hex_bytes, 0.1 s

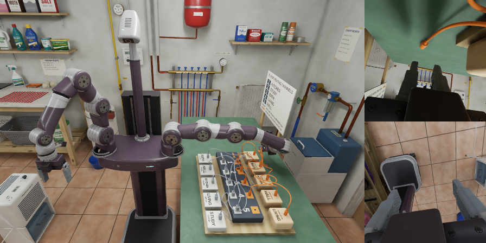R -555 671 674, 0 100 0, -100 0 -1, 94. L 517 752 1038, -10 61 78, -99 1 -13, 27. Base. Camera 823, 1 48 88, 100 -1 0

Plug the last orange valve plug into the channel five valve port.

8008008008008008000008137E588C81781782AB7A800800800
